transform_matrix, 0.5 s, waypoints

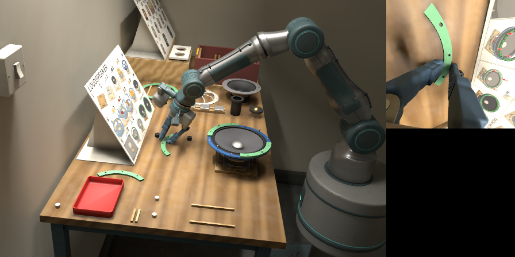R 668 255 15, 38 2 -93, 92 7 38, 17. Base. Camera 70 1373 762, 35 -80 -49, -90 -44 8
matrix: -0.077 0.922 0.379 0.668 0.997 0.075 0.022 0.255 -0.008 0.379 -0.925 0.015; gripper: 0.017
base: 0.000 0.000 0.000

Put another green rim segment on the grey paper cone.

matrix: -0.091 0.922 0.376 0.658 0.996 0.087 0.027 0.266 -0.008 0.377 -0.926 0.009; gripper: 0.012
